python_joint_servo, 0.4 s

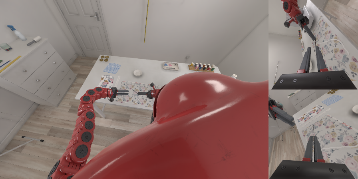R joints 51 0 22 27 -80 27 -39, 456 -329 128, 73 44 -53, 22 -88 -43, 4. L joints 30 14 -28 6 26 -29 15, 505 -229 178, -28 -86 -43, -20 49 -85, 16. Torso joints 840. Camera 140 -43 844, 44 -32 -84, -59 -81 0
right.servo_j([0.895, -0.001, 0.390, 0.470, -1.394, 0.465, -0.673])
right.gripper.move(0.004)
left.servo_j([0.531, 0.240, -0.489, 0.112, 0.457, -0.510, 0.265])
left.gripper.move(0.016)
torso.move(0.840)

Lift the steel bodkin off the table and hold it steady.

right.servo_j([0.906, 0.012, 0.350, 0.462, -1.347, 0.514, -0.704])
right.gripper.move(0.000)
left.servo_j([0.482, 0.237, -0.504, 0.100, 0.378, -0.471, 0.138])
